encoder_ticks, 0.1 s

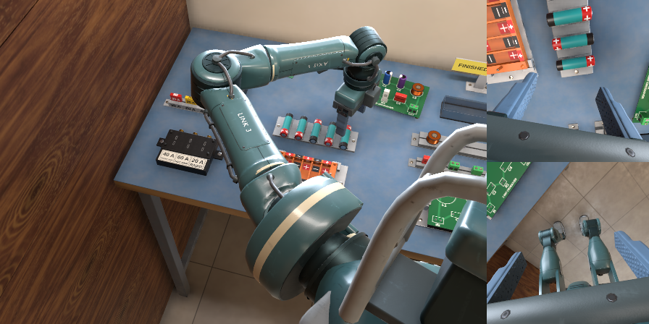R joints 95 23 -75 113 -79 103 -88, 350 -38 1080, 0 0 -100, 0 -100 0, 110. L joints 97 76 -103 100 -89 84 -56, 424 424 951, 0 0 -100, 98 19 0, 74. Torso joints 410. Base. Camera -206 15 1827, 35 45 -82, 76 -65 -4
3128,2306,1190,3334,1147,3223,1050,110,3156,2915,871,3184,1034,2999,1413,74,410,0,0,2048

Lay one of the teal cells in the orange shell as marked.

3129,2305,1193,3333,1149,3225,1050,110,3158,2897,814,3139,1030,2938,1561,74,409,0,0,2048
